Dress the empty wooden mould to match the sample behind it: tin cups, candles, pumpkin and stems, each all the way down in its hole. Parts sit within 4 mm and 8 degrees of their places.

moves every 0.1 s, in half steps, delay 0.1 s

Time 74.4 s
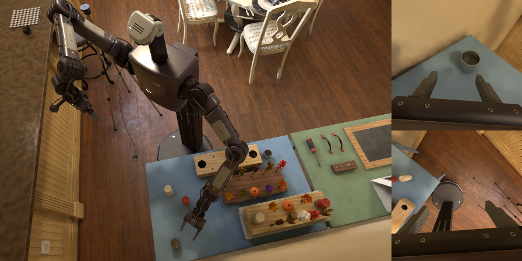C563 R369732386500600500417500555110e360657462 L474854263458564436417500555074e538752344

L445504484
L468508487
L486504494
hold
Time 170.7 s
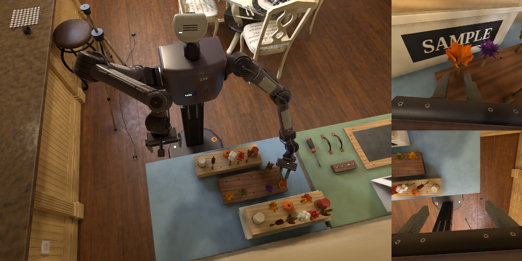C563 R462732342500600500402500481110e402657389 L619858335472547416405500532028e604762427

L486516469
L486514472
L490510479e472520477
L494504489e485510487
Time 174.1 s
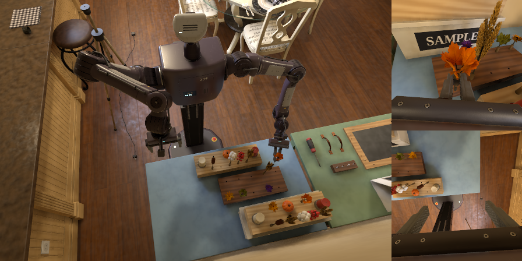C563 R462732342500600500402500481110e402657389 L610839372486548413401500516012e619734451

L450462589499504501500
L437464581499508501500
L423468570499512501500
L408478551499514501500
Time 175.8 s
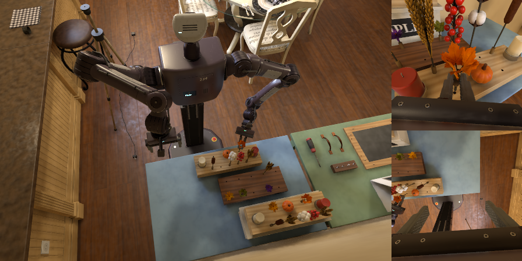C563 R462732342500600500402500481110e402657389 L560843386471548417406500533012e616745450

L500500500
hold
hold
hold
L499508501
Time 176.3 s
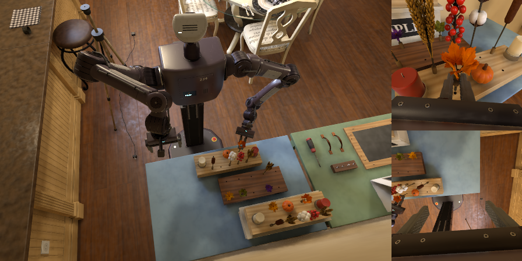C563 R462732342500600500402500481110e402657389 L560843386471548417406500533012e616745450

L497514500497500500500
L497516500
L497518503
L497524503
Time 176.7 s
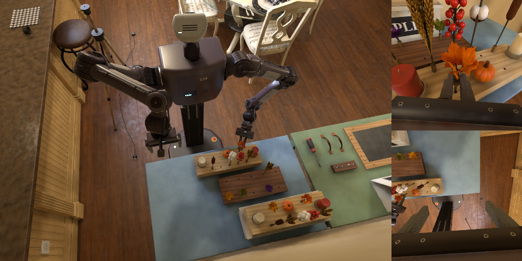C563 R462732342500600500402500481110e402657389 L560847385471546416406500533012e614749449

L500530503
L499530501
L499528501
L499516501
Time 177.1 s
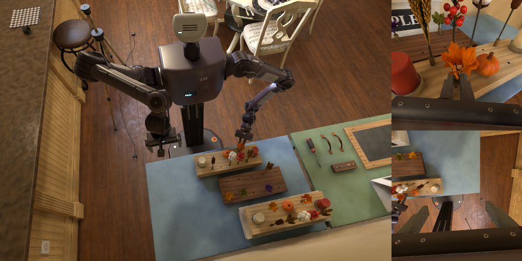C563 R462732342500600500402500481110e402657389 L560854386471546416406500533012e611754448

hold
L499500501
hold
L499500501500500500516
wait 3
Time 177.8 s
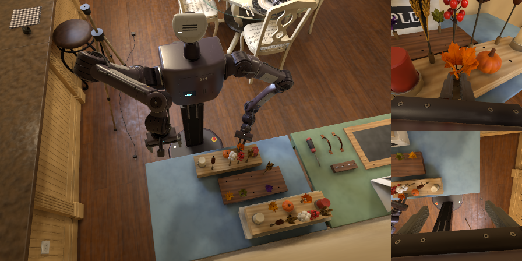C563 R462732342500600500402500481110e402657389 L560855385471546416406500533012e611755448

hold
L499498501
hold
hold
L504488518
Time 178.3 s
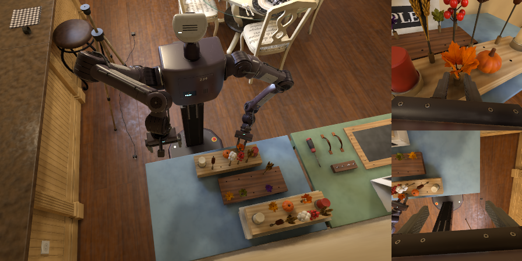C563 R462732342500600500402500481110e402657389 L560855386471547416406500533028e611755448

L510480535
L514474545
L518468547501500499500
L535460533506498497500
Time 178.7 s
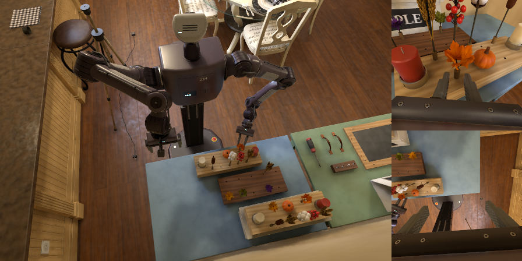C563 R462732342500600500402500481110e402657389 L565848395472548417405500533028e614749452

L552452510509496497500
L567446494511494497500
L577446484511496497500
L579450475511500497500
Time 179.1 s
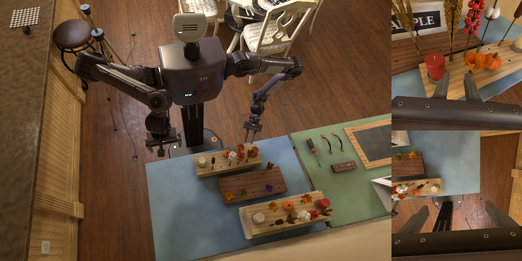C563 R462732342500600500402500481110e402657389 L578838394475554420404500529028e620730455

L578460465513504496500
L570476448511510494500
L561492434510516496500
L550512423509520497500
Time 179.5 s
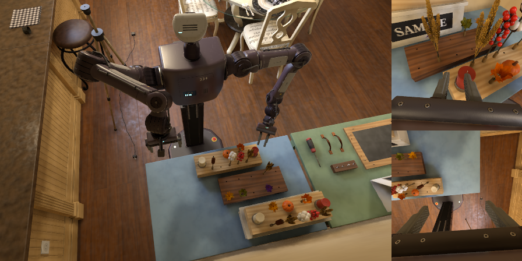C563 R462732342500600500402500481110e402657389 L594833382472562427407500536028e621718457

L538526418506520497500
L525536417503516497500
L516538420503510497500
L505532436503504497500
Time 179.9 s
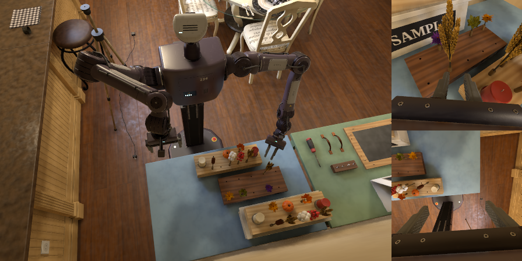C563 R463732342500600500402500481110e402657389 L601842362464565433412500548028e621729450

L496524459503502497500
L494514483
hold
hold
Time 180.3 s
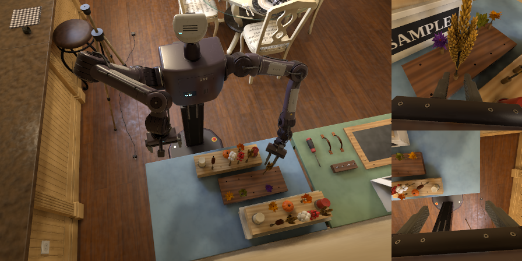C563 R462732342500600500402500481110e402657390 L600844358464566434412500548028e620734446

hold
L493506493
L487516484
L483520477e495524472
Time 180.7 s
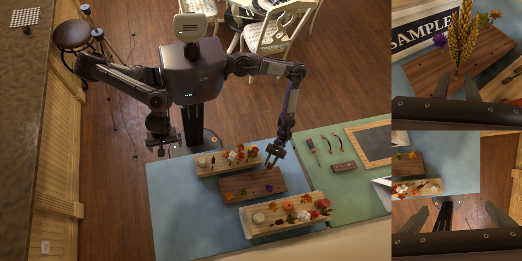C563 R462732342500600500402500481110e402657389 L599847356464566434412500548028e619736445

L486522474
L486522477
L487520484
L492510491
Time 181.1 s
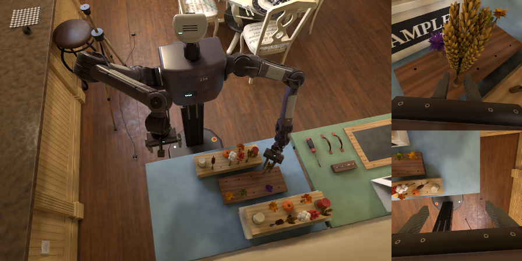C563 R462732342500600500402500481110e402658390 L596852350464566434412500548028e618741440

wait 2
L497496503500500500472
hold
L499498501
hold
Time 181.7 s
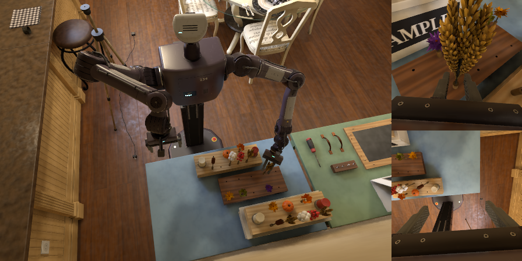C563 R462732342500600500402500481110e402658390 L596852351464566434412500548028e618741439

hold
hold
hold
hold
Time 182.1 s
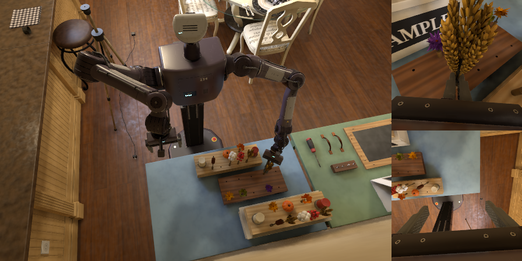C563 R462732342500600500402500481110e402658390 L596852350464566434412500548003e618742439

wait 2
L499478501
L499458501
L499444501500498500500
L497436500
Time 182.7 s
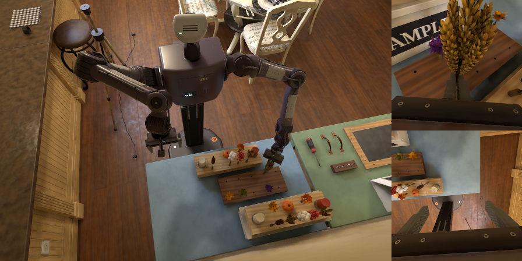C563 R462732342500600500402500481110e402658390 L596846351464566434412500548003e619736442

L493420490499492501500
L486406477499486501500
L475404463500480500500
L464410454500474500500
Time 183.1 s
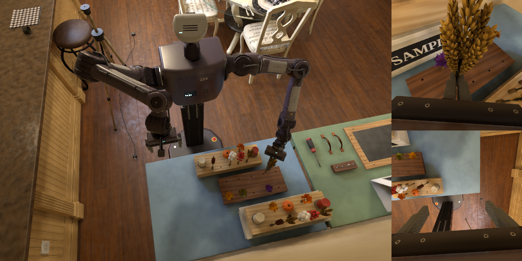C563 R462732342500600500402500481110e402658390 L595828347470565431408500540003e621726448

L452418449500472500500
L444426446500470500500
L433436446500468500500
L426444450500466500500
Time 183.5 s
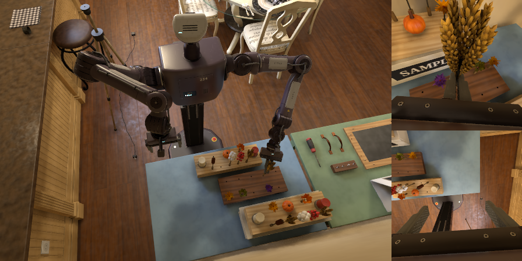C563 R462732342500600500402500481110e402658390 L582809334488566426401500516003e621727445

L416450457500466500500
L408458467500468500500
L403466481500468497500e477552408
L401474496500468497500e463560402
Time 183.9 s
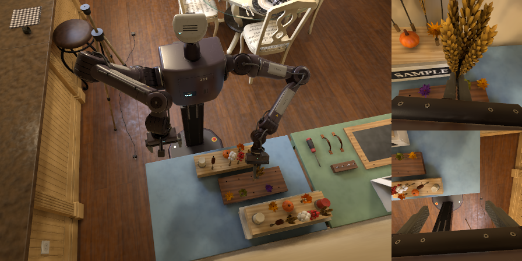C563 R462732342500600500402500481110e402657390 L562800326506566425400499491003e618737429

L401484516500472500500
L404496536500474500500
L416508557499478499500
L429524573499482499500
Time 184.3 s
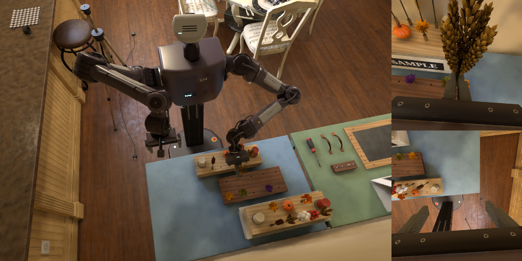C563 R462732341500600500402500481110e402658390 L541799333521565427404500472003e605755416

L444540583501486499500
L458554586501490499500
L471570579500494500500
L482582568501494501500
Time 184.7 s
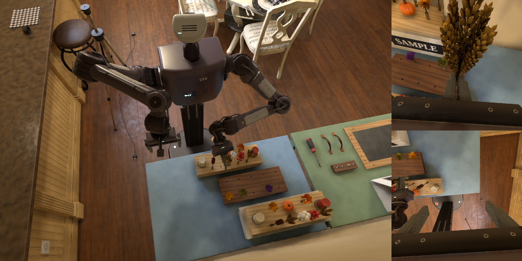C563 R462732342500600500402500481110e402658390 L531810351527565429406500465003e600756408

L492594555
L497596542503496500500
L500580525500496500500
L500558514
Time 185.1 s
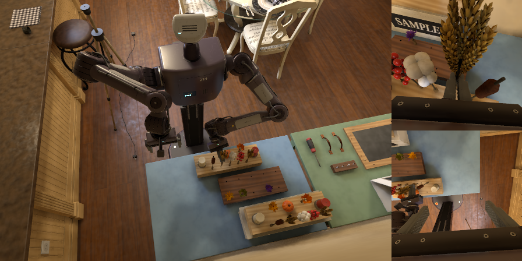C563 R462732342500600500402500481110e402658390 L530830360529565430408500462003e592755396

L501530504
L503508503
hold
hold
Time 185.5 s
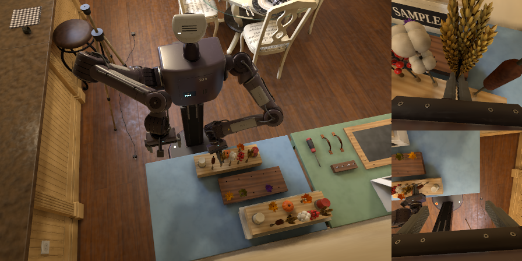C563 R462732342500600500402500481110e402658390 L531834360529565430408500461003e590754394

L499498501500498500500
hold
L501504501500500500500
L501510501
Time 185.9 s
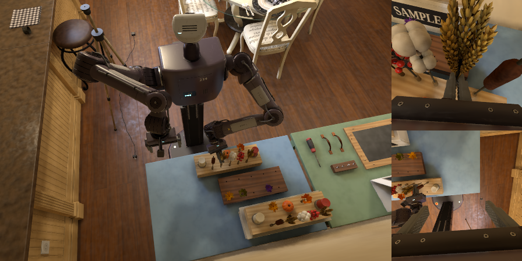C563 R462732342500600500402500481110e402658390 L531834360530566431408500461003e589755395

L499514501
L500518503
L500520503
L500524503
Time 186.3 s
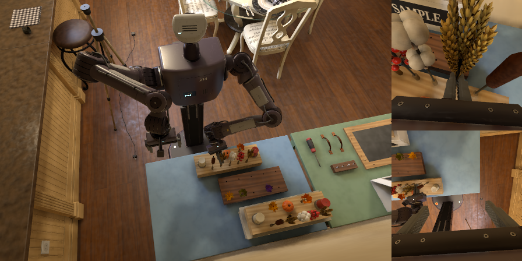C563 R462732342500600500402500481110e402658390 L531838360530565430408500461003e587755392

L500528503
L500532503
L500524500
hold
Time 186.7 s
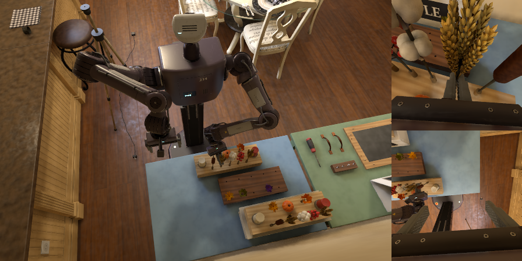C563 R462732342500600500402500481110e402658390 L531845360530565430408500461003e582755389

L500500503
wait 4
L500500503
hold
hold
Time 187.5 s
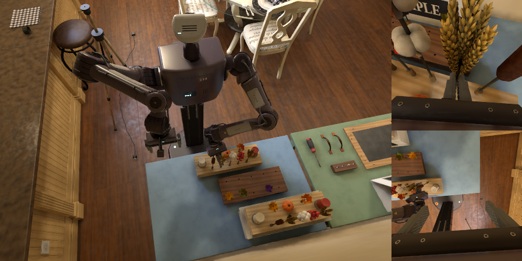C563 R462732342500600500402500481110e402658390 L531845360530565430408500461003e582755389

L500500503500500500517
hold
hold
hold
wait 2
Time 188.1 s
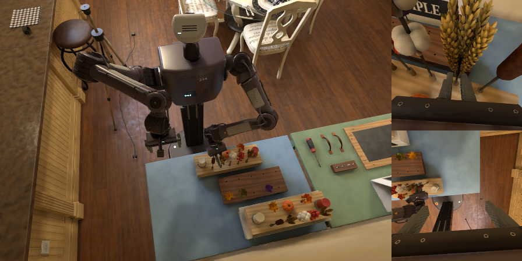C563 R462732342500600500402500481110e402658390 L531845360530565430408500461020e582755389

hold
hold
hold
hold
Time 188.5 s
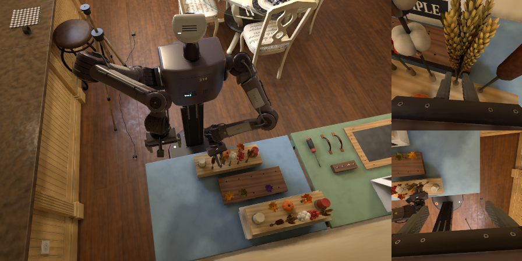C563 R462732342500600500402500481110e402658390 L531845360530565430408500461020e582755389

hold
hold
hold
hold
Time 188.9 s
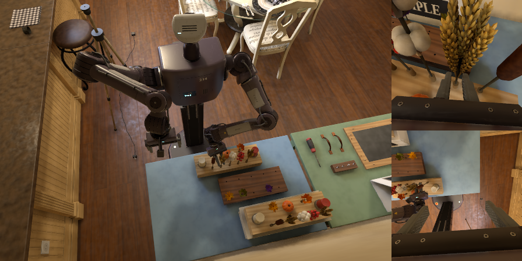C563 R462732342500600500402500481110e402658390 L531845360530565430408500461020e582755389

hold
hold
hold
hold
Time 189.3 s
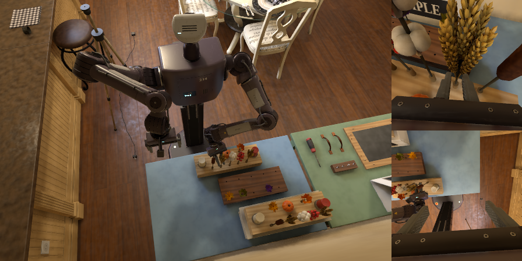C563 R462732342500600500402500481110e402658390 L531845360530565430408500461020e582755389

hold
hold
L496486516
L488472531500500500540
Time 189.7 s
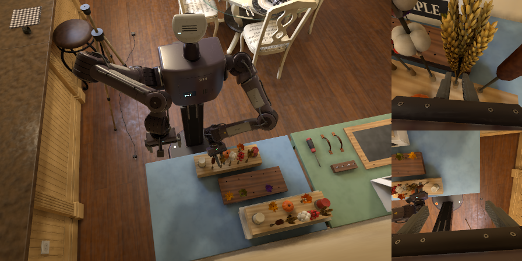C563 R462732341500600500402500481110e402658390 L530843362529566430408500461020e583756390

L484462541500500500540
L480456545500500500540
L467452541503498500540
L450454529504498501539
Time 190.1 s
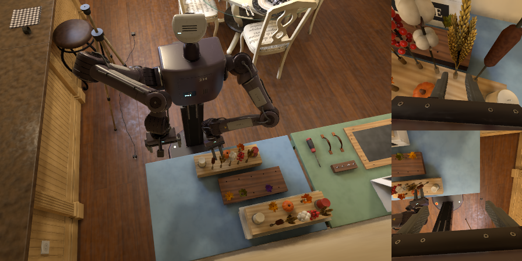C563 R462732342500600500402500481110e402658390 L523833371530567432408500460055e587762398

L432464508507498504500
L415476488510498504500
L414488467508496503500
L418498451507494504500
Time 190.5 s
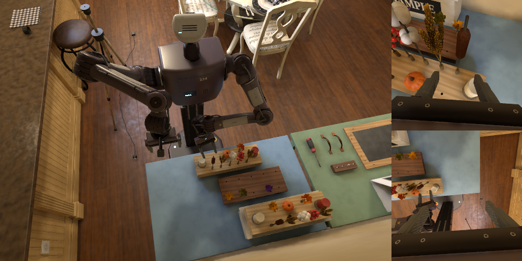C563 R462732342500600500402500481110e402658390 L508829368530572437409501458072e578774405

L433506434507490504500
L448510422507486504500
L474512413506480506500
L501514409503474506500
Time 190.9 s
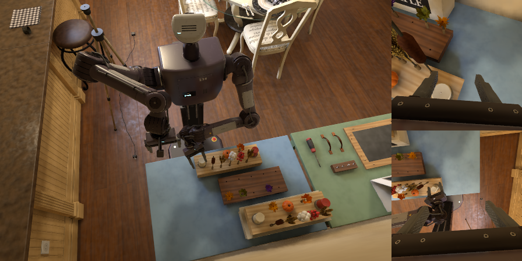C563 R461732342500600500402500481110e402657390 L496832349536577446416501446072e562779404

L531514411501472504500
L550514417501474504500
L566514427501474504500
L577514436501476504500
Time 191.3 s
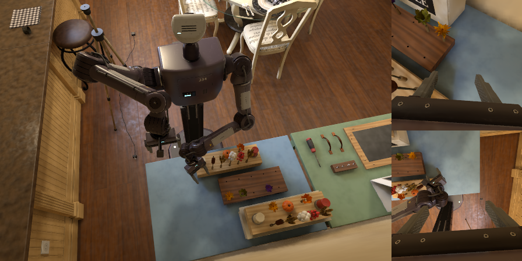C563 R462732341500600500402500481110e402657390 L508836331544579457429501429072e558777401

L585514444503478503500
L590514454503480503500
L589518460501482504500
L585520467501484504500
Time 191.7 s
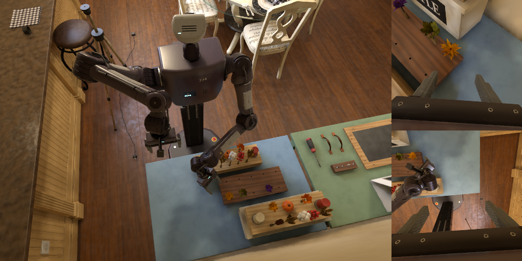C563 R462732342500600500402500481110e402658390 L527840320548581466441501420072e563776400

L568520478501488504500
L545518486500492503500
L523510495
L507502501
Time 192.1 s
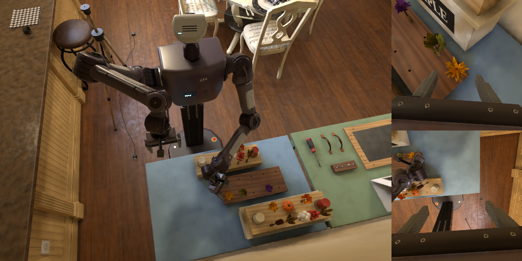C563 R462732342500600500402500481110e402658390 L535843317548582469445500417072e565775400

L501498504500500500500
L500498503
L501500501
L509510497
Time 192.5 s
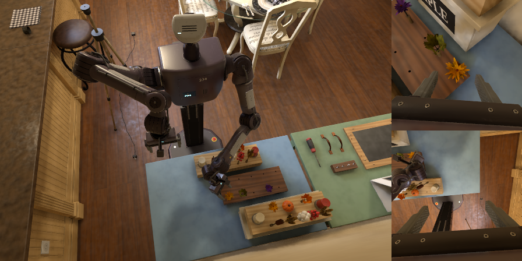C563 R462732342500600500402500481110e402658390 L536844317548582469445501417072e565775400

L514522494
L518528490
L521532487
L520530489
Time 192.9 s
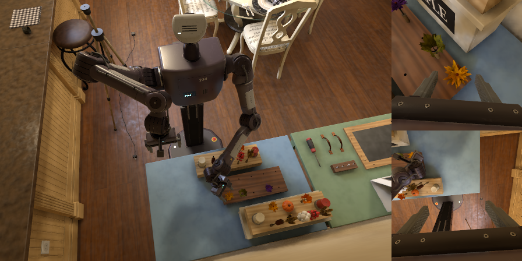C563 R462732342500600500402500481110e402658390 L540851314548582469445501417072e565773397

L516524493
L511512497
hold
hold
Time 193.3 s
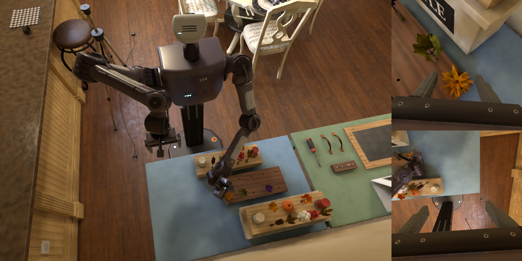C563 R462732342500600500402500481110e402658390 L541853313548582469445501417072e564773396

L500500503499500501473
hold
hold
hold
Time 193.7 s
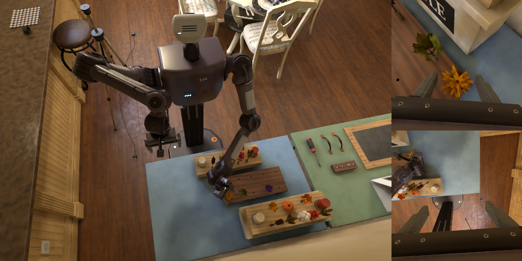C563 R462732342500600500402500481110e402658390 L541853313548582468445500417055e565773396

hold
hold
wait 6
L503478503
L503460503
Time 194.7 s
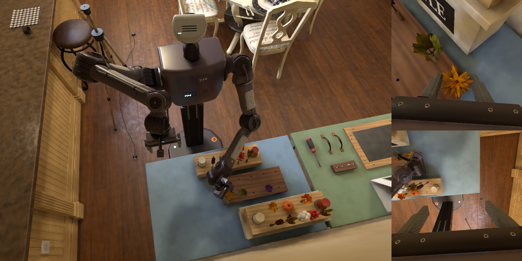C563 R462732342500600500402500481110e402658390 L541852313548582468445500417055e565773397

L499450504500502500500
L493448507500504500500
L470448515500512500500
L445450526501520499500
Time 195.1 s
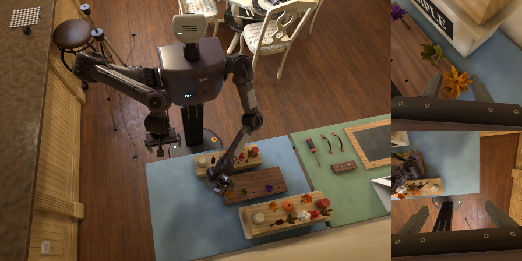C563 R462732342500600500402500481110e402658390 L538841315546582466441500419055e568774400

L428450535501526499500
L418450539500530500500
L415450544500532500500
L418452547500532500500
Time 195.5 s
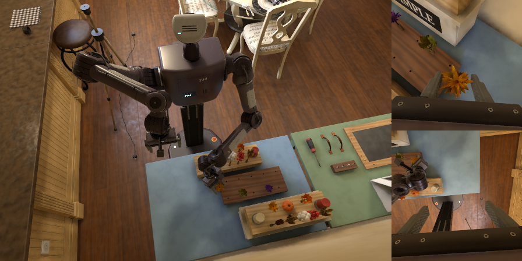C563 R462732342500600500402500481110e402658390 L521830323538582457424500435055e567777403

L419452549500534500500
L422452554500534500500
L427452560500534500500
L433454566500534500500
